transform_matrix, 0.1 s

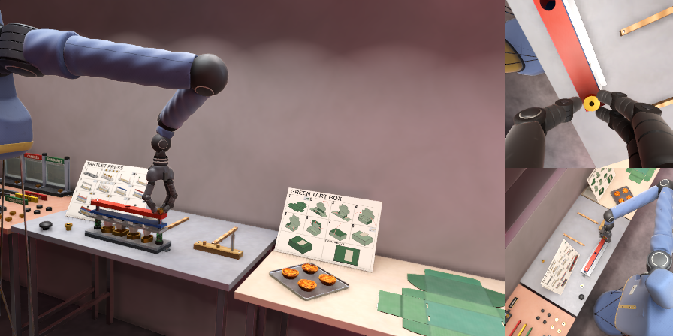R 430 -520 980, 0 0 -100, 81 -59 0, 22, tips 0 -22 176, 15 22 178, -15 22 178. Base. Camera -900 -1172 1419, 96 20 -17, 22 -97 7
matrix: 0.586 0.810 0.000 0.430 0.810 -0.586 -0.002 -0.520 -0.001 0.001 -1.000 0.980; gripper: 0.022; thumb: 0.000 -0.022 0.176; index: 0.015 0.022 0.178; middle: -0.015 0.022 0.178
base: 0.000 0.000 0.000

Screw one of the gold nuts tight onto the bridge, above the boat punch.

matrix: 0.380 0.925 0.000 0.430 0.925 -0.380 0.000 -0.521 0.000 0.000 -1.000 0.980; gripper: 0.026; thumb: 0.000 -0.024 0.176; index: 0.015 0.024 0.178; middle: -0.015 0.024 0.178
